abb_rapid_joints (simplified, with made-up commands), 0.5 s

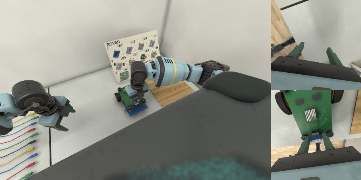R joints 75 44 -72 113 71 -91 -116, 403 -176 862, -8 8 -99, 2 -100 -8, 43. L joints 102 40 -96 112 -99 82 135, 432 163 912, 1 0 -100, 88 -47 1, 78. Torso joints 463. Base. Camera 142 -34 1372, 52 -27 -81, -46 -89 0
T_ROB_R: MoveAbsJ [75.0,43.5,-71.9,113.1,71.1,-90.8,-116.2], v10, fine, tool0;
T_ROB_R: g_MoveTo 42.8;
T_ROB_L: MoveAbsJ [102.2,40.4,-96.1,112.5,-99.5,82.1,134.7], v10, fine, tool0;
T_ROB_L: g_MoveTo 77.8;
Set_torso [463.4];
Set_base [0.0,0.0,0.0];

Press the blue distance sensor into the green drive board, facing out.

T_ROB_R: MoveAbsJ [74.9,43.7,-71.9,112.4,71.0,-90.4,-117.0], v10, fine, tool0;
T_ROB_R: g_MoveTo 33.0;
Set_base [0.0,0.1,0.0];
